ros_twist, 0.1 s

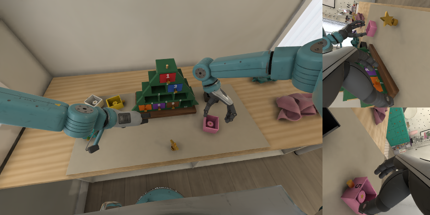R 427 -285 832, -39 15 -91, -35 -93 0, 76, tips 15 2 124, 21 93 125, 4 93 125. L 435 68 857, 52 -1 -86, -2 100 -3, 76, tips 15 -1 124, 22 -92 126, 4 -92 125. Base. Camera 158 -8 1312, 58 -7 -81, -12 -99 0

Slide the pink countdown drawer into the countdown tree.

right_twist: {linear: {x: 0.019, y: 0.013, z: 0.000}, angular: {x: 0.03, y: 0.07, z: 0.00}}
right_gripper: {position: 0.076}
right_thumb: {thumb_x: 0.000, thumb_y: 0.000, thumb_z: 0.000}
right_index: {index_x: 0.000, index_y: 0.000, index_z: 0.000}
right_middle: {middle_x: 0.000, middle_y: 0.000, middle_z: 0.000}
left_twist: {linear: {x: 0.000, y: 0.000, z: 0.000}, angular: {x: 0.00, y: 0.00, z: 0.00}}
left_gripper: {position: 0.076}
left_thumb: {thumb_x: 0.000, thumb_y: 0.000, thumb_z: 0.000}
left_index: {index_x: 0.000, index_y: 0.000, index_z: 0.000}
left_middle: {middle_x: 0.000, middle_y: 0.000, middle_z: 0.000}
cmd_vel: {linear: {x: 0.000, y: 0.000}, angular: {z: 0.00}}
